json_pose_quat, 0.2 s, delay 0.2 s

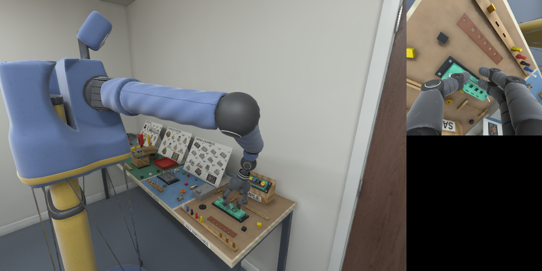R 525 -534 91, -11 26 -96, -62 74 27, 16, tips 0 -20 176, 15 18 178, -15 18 178. Base. Camera -179 -1102 720, 64 72 -26, 75 -67 -1
{"arm": {"position": [0.525, -0.534, 0.091], "rotation": [0.008, 0.335, -0.931, -0.143], "gripper": 0.016, "thumb": [0.000, -0.020, 0.176], "index": [0.015, 0.018, 0.178], "middle": [-0.015, 0.018, 0.178]}, "base": [0.000, 0.000, 0.000]}

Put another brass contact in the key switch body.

{"arm": {"position": [0.431, -0.571, 0.089], "rotation": [0.005, 0.345, -0.928, -0.142], "thumb": [0.000, -0.021, 0.176]}}
